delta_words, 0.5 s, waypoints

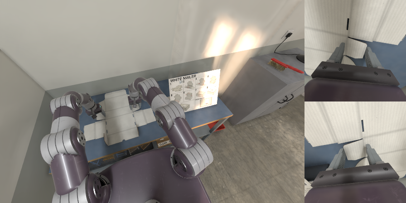R -138 794 539, -7 100 -2, -95 -7 -30, 63. L -406 792 452, 6 100 3, -95 7 -31, 63. Base. Head -18 53. Camera 827, 0 80 60, 100 0 0

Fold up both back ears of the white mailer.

R left 37 up 38 near 12 tipleft 1 close 3 L right 38 up 37 away 11 tipright 2 close 3 B500500500 E501500
